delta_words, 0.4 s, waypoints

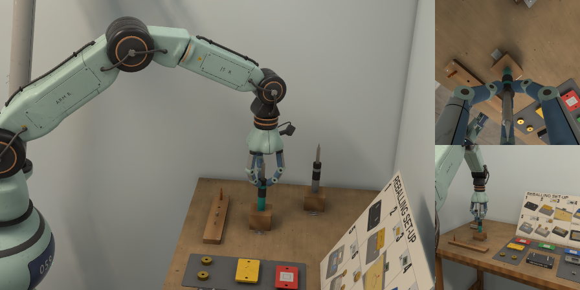R 130 766 1475, 0 100 -1, 18 -1 -98, 15, tips 0 -16 146, 14 7 146, -14 8 146. Base. Camera 1696, 1 41 91, 100 -2 0

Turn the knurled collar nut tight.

R up 1 cw 13 close 15t500515492i478488486m520487487 B500500500
